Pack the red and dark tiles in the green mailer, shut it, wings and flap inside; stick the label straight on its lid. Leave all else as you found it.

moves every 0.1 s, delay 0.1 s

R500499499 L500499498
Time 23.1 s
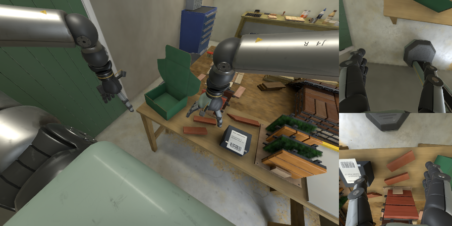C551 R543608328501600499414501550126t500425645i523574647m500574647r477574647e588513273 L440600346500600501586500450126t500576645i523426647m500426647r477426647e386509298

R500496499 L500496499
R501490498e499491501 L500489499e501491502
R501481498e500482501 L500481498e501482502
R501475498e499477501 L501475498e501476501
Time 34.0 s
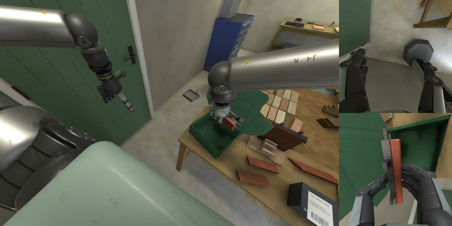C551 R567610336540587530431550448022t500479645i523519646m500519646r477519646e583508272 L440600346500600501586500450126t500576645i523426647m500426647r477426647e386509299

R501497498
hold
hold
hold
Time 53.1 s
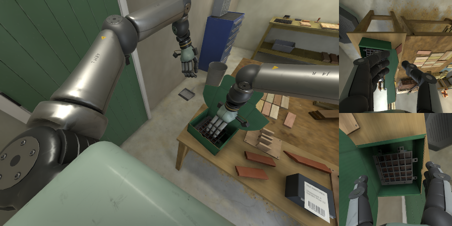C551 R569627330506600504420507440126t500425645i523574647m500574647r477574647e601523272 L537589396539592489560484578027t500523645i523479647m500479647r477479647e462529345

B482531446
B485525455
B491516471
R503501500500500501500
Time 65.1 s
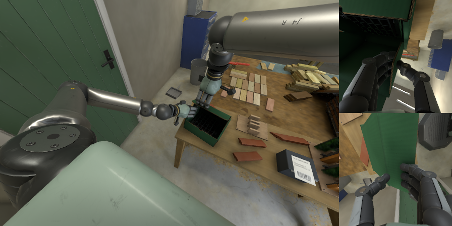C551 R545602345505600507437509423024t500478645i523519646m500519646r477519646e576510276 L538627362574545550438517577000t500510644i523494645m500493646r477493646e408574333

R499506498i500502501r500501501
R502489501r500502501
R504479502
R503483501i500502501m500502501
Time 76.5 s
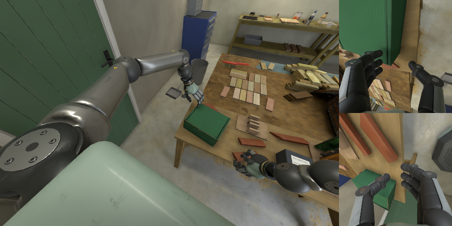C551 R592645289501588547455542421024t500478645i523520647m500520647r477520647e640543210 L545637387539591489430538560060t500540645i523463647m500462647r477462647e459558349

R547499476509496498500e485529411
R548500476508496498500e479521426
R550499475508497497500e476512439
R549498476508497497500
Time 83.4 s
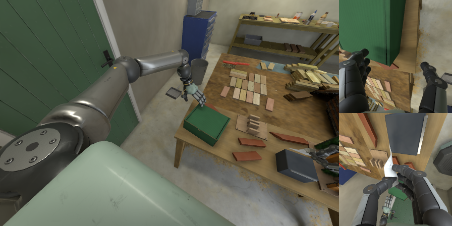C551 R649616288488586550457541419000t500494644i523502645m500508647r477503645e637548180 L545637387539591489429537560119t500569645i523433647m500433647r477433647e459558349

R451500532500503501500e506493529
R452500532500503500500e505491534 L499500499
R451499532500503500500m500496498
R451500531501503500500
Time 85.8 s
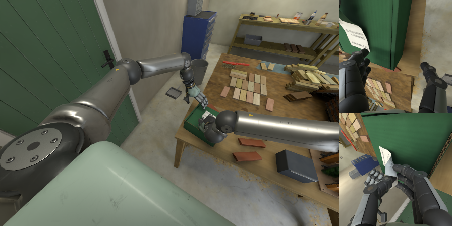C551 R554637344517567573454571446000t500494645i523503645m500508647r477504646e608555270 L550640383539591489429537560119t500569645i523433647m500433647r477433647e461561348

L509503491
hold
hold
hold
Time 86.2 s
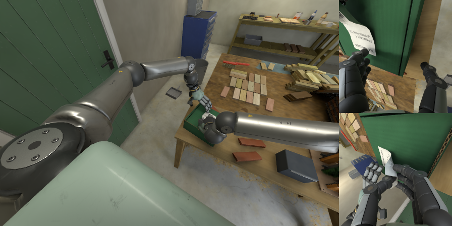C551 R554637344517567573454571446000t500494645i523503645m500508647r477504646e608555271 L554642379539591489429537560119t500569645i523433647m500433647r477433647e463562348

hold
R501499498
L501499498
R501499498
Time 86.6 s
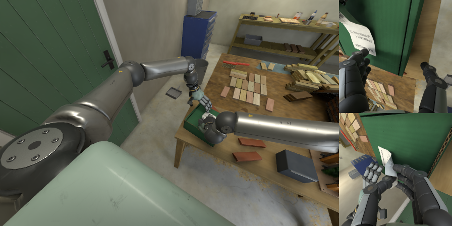C551 R554637343517567573454571446000t500494645i523503645m500508647r477504646e608555270 L554642379539591489429538559119t500569645i523433647m500433647r477433647e464562348

hold
hold
hold
L501505491
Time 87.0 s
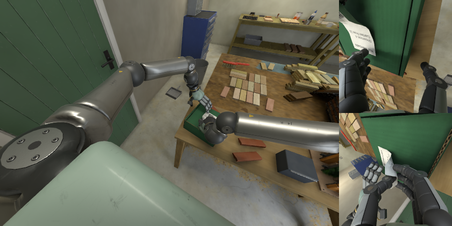C551 R554637343517567573454571446000t500494645i523503645m500508647r477504646e608555270 L554642379539591489429537559119t500569645i523433647m500433647r477433647e464562348

L502511484500501500500
L502512488
L501509495
L500506499
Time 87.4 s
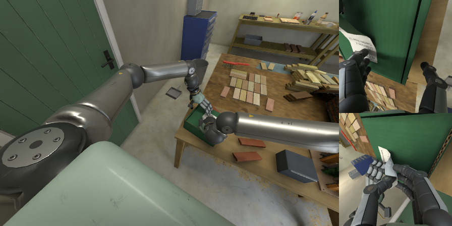C551 R554637343517567573454571446000t500494645i523503645m500508647r477504646e609555270 L555646375539591489429538560119t500569645i523433647m500433647r477433647e463565347

L500505499
Li500503501m500501500
Li500504501
Li500505501m500502500
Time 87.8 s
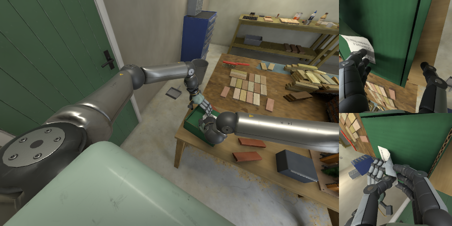C551 R555637343517567573454571446000t500494645i523503645m500508647r477504646e609555270 L555647376540591488430539560120t500569645i523430646m500431647r477433647e463565347

L500503498
Rt500502499m500496499 Li500506502m500503500
Rt500501500m500499500
R501498499t500499500m500501500 Li500506503
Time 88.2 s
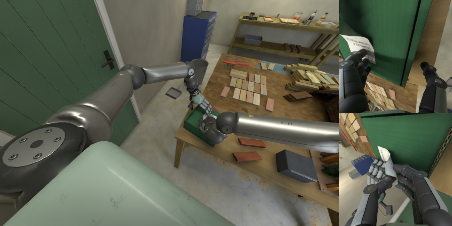C551 R555637343517567573454571446000t500494645i523503645m500508647r477504646e609555270 L555647375540591488430539560119t500569645i523431645m500432646r477433647e463566347

R502498501i500501500r500501500 Li500507503
R503498502t500499500i500502500m500501500r500502500
R503498502t500498500m500502500 Li500508503m500502501
R502497501t500496500i500503500m500504500r500504500 Lm500502501
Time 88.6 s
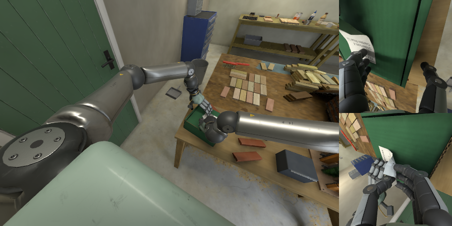C551 R555637344517567573454571446000t500492645i523506646m500509647r477505646e609555270 L555647375540591488430539560119t500569645i523431646m500433646r477433647e463566348

R501497500t500492500i500507500m500508500r500507501
R500497498t500490500i500512500m500513500r500511501 Li500509502m500502501
R495498493t500488500i500515500m500515499r500513501
R490498488i500510501m500514499 Lm500502501
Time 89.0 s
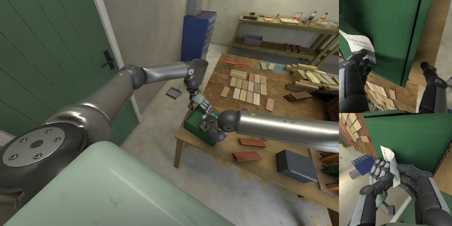C551 R555636344517567573454571446020t500483645i523517646m500521647r477515647e609554270 L555647375541591487430540560118t500569645i523432646m500433647r477433647e463566347

R484497481i500504501m500506500 Li500509503
R482496478m500498501 Li500509503
R488497485m500494501
Li500510503
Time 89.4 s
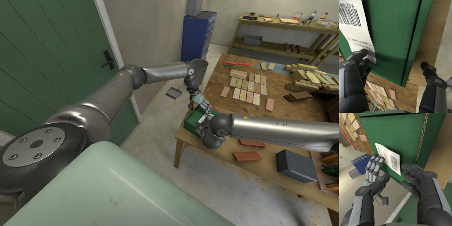C551 R549634337516566573454571446030t500478645i523521647m500526647r477521647e606557273 L555647375541591488430540560118t500569645i523432646m500433647r477433647e463566348

hold
hold
hold
Li500511503
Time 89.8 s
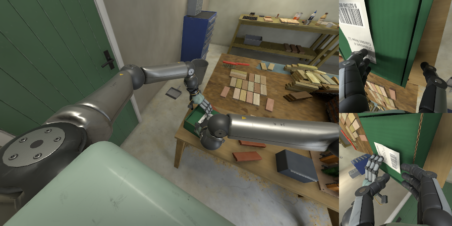C551 R549634337517566573454571446026t500478645i523521647m500521647r477521647e605557274 L555647375541591487430540560118t500569645i523432646m500433647r477433647e463566348

hold
hold
hold
Lm500501500
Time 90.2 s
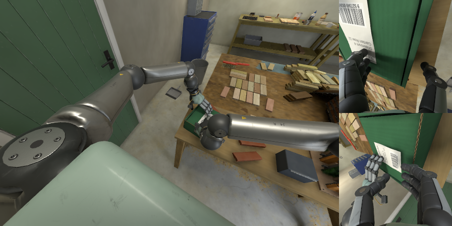C551 R549634337517566573454571446026t500478645i523521647m500521647r477521647e605557274 L555647375541591487430540560118t500569645i523432646m500434647r477433647e463566348

hold
Li500512503
hold
R501499500e501495501 L498503499
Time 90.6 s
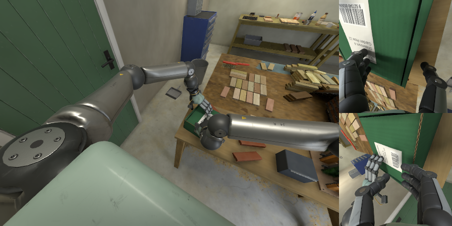C551 R549634337517566573454571446026t500478645i523521647m500521647r477521647e605557274 L555647375541591487430540560118t500569645i523432646m500434647r477433647e463566348

R508493509496504498500e488479507 L492495505m500500501
R518485519492508495500e478464514 L484486512e494487502
R526488528492509494500e481465511 L475486519m500499500
R531498533493508495500e490483505 L471493521i500500499
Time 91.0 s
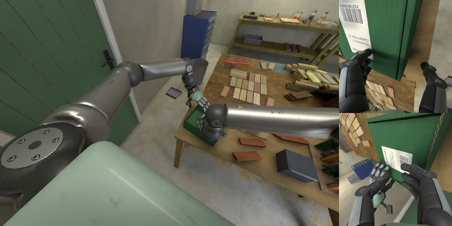C551 R554630342525570566454569444026t500478645i523521647m500521647r477521647e600548276 L551643379540591488430538560118t500569645i523441649m500433647r477433647e461563348

R534504535493507496500 L479505515i500492498
R536505535494507496500 L493512506i500491498
R537506535494507496500 L500514500
R535506534495506496500 L499511499i500496499
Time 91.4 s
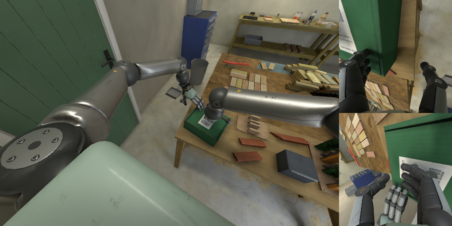C551 R570633358537575555452566443026t500478645i523521647m500521647r477521647e596544278 L544645385539591489430538560118t500569645i523435647m500433647r477433647e457562348

R523509522497504497500 L499509499
R511514510 Lm500501500
R504511502
R501506498 L502505496502499502500i500504502m500504501
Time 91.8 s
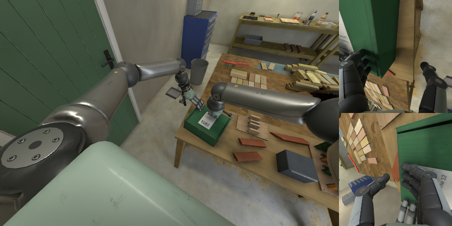C551 R578638366542576550451565442026t500478645i523521647m500521647r477521647e592548281 L544647385541590487430540560121t500569645i523430645m500430646r477433647e458563348

R492503488
R485503479i500501500m500501500 L501505497i500505502m500504501
R487502484i500503500 Lm500504501
R495501492m500503500r500502500 Li500505503m500505501
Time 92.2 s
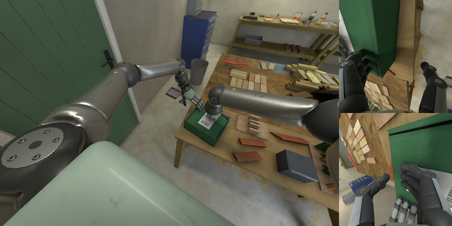C551 R575638362542575550451566443024t500478645i523519646m500519646r477519646e592549281 L543647385541590487430540559120t500569645i523430645m500431646r477433647e458563348

Ri500504501r500503501 Li500506503
R500501498i500504501m500504501 Lm500505501
R498501497i500504501r500504501 Li500506503
R487502484i500505501m500504501 Li500507503
R474503469500501500500m500504501e488495504 L502505497
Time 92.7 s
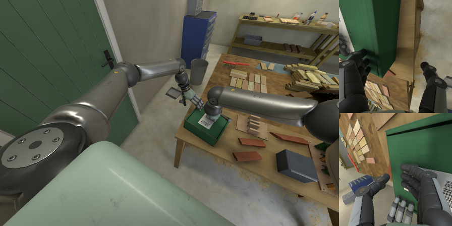C551 R573638360542575550451566443025t500478645i523520646m500520646r477520646e592550281 L543647386541590487430540559119t500569645i523431646m500433646r477433647e458563348

R467503461r500504501e478483508
R466503460i500505502e471475509 Li500508503
R477498472499500500500i500505502m500505502r500504501e475478507
R492493489e488484502 Lm500503501
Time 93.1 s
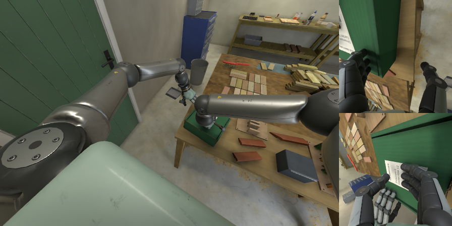C551 R560639346543575551451566443026t500478645i523521646m500521646r477521647e582541285 L544647386541590487430540559118t500569645i523432647m500434646r477433647e458563348

R506488510m500501500r500501500e500488498 Li500508502
R516486526i500498499m500498499r500498499e504494498
R522490537i500497499m500497499 Li500508502
R523496540r500498500 Lm500502501
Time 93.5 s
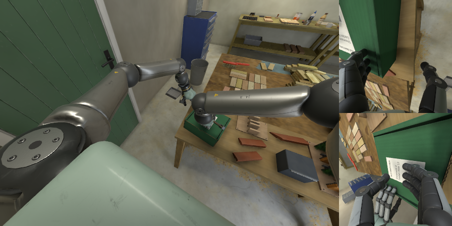C551 R562635350543575550451566443028t500478645i523524648m500523647r477523647e582538284 L544647385541590487430540559117t500569645i523432646m500434647r477433647e458563348

R525503540
R524507537 Li500508503
R517509525 Lm500502501
R506510509 Li500509503
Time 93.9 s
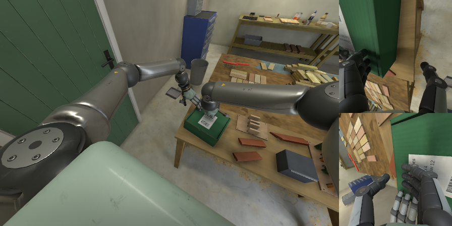C551 R573636369543576549451565443026t500478645i523522647m500521647r477521647e582543285 L544647385541590487430540559118t500569645i523432646m500434647r477433647e458563348

R493507491 Lm500502501
R483503479
R475503469 Lm500501501
R469503463r500502500
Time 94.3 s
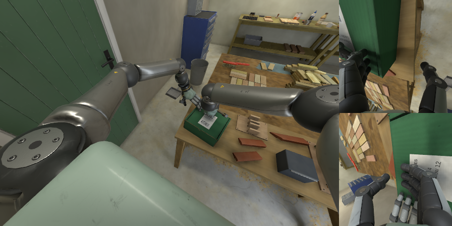C551 R571639366543576550451566443025t500478645i523520646m500520646r477520647e582543285 L544647385541590487430540559118t500569645i523432646m500434647r477433647e458563348

R466503459e486496504 Li500510503m500501500
R467503460i500503501m500503501e484496504
R479502474r500503501e489500503
R492501488i500504501r500503501
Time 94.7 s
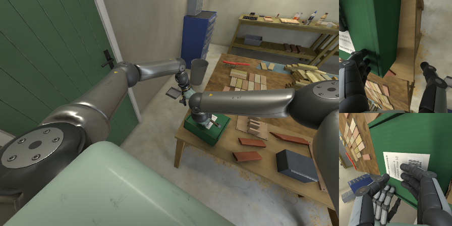C551 R557639351543575550451566443024t500478645i523519646m500519646r477520646e578541286 L544646385541590487430540559118t500569645i523432646m500434647r477433647e458563348

Rm500503501 L501506498
hold
R500500498t500499500i500504501m500504501r500504501 L501505498t500501500i500508503m500498500r500499500
R500491498t500496500i500509501m500508501r500508501 L501495498t500505500i500505504m500495500r500495500
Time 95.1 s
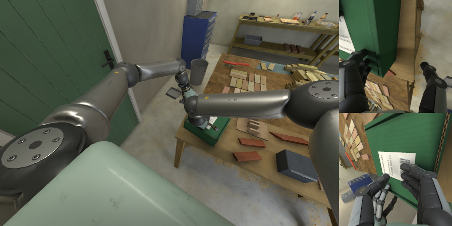C551 R555639348543575550451566443025t500477645i523520647m500520647r477521647e577542286 L544647385541590487430540559118t500569645i523432646m500433647r477432647e458563348

R501479498t500492500i500513500m500513500r500512500e500481497 L500483498t500507500i500502504m500492500r500494500
R505470494t500490499i500511499m500511499r500511499e500468494 L497472502t500505500i500500503r500495500
R508464489t500488499i500509499m500509499r500509499e504461490 L491464506i500494499
R513464485t500488500i500508500m500509500r500509500e507461487 L485464509i500493497
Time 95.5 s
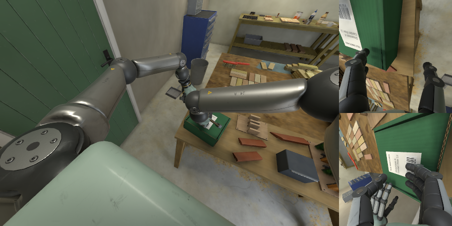C551 R556627346543575550451566442047t500468645i523533646m500533647r477533646e577529283 L541636386540591489429538560126t500576645i523432650m500425647r477426647e455558348

R517467484t500487500i500510500m500510500r500510500e509461484 L483466512m500501500
R519469483t500487500i500511500m500511500r500511500e510461481 L483468515i500496498
R520470483t500487500i500512500m500511500r500511500e515468480 L482469516
R521469482t500487500i500512500m500512500r500512500e520475479 L480469516e501474499
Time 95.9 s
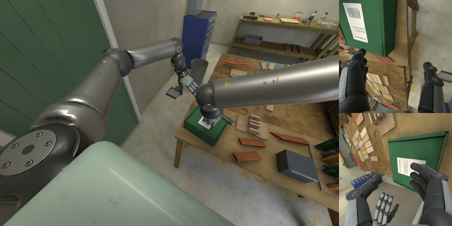C551 R564614340543575550451566443073t500454645i523545647m500545647r477545647e582513275 L534623393539591489429537560126t500576645i523427647m500426647r477426647e453550349

R520470482t500487500i500512500m500512500r500512500e522479479 L481470515e501471498
R512482487t500487500i500511500m500512500r500512500e514488487 L488480508e503482498
R504494495t500488500i500511500m500512500r500511500
Rt500488500i500511500m500511500r500511500 L499500499
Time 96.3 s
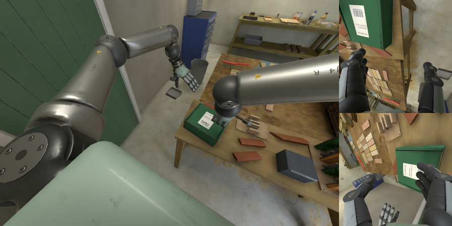C551 R570606335543575550451566443102t500440645i523559647m500559647r477559647e587507270 L528615398539591489429537560126t500576645i523426647m500426647r477426647e451542349

R500500500t500489500i500510500m500510500r500510500
Rt500490501i500510500m500510500r500510500
Rm500507500
Ri500505500m500504500r500505500 L501498497
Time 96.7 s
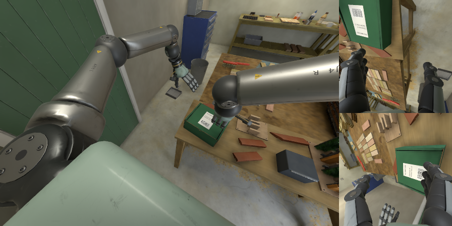C551 R570606335543575550451566443125t500429646i523571647m500571647r477571647e587507269 L528615398539591489429537560126t500576645i523426647m500426647r477426647e452542348

R501499498t500496499r500502500 L501499497
R501499498t500497499
hold
hold
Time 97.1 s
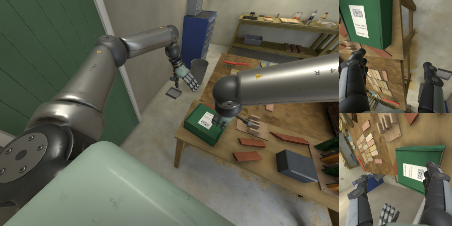C551 R570606335543575550451566443126t500425645i523574647m500574647r477574647e588507269 L528615398539591489429537560126t500576645i523426647m500426647r477426647e452542348

hold
hold
hold
hold
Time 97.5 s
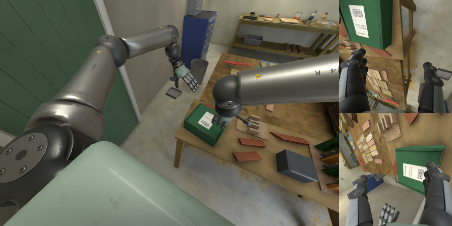C551 R570606335543575550451566443126t500424645i523574647m500574647r477574647e588507269 L528615398539591489429537560126t500576645i523426647m500426647r477426647e452542348

hold
hold
hold
hold
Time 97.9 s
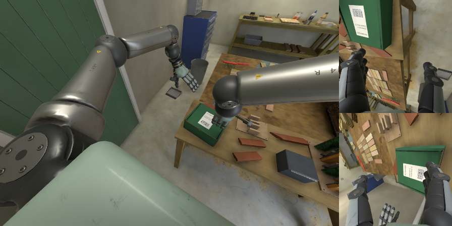C551 R570606335543575550451566443126t500424645i523574647m500574647r477574647e588507269 L528615398539591489429537560126t500576645i523426647m500426647r477426647e451542348

done
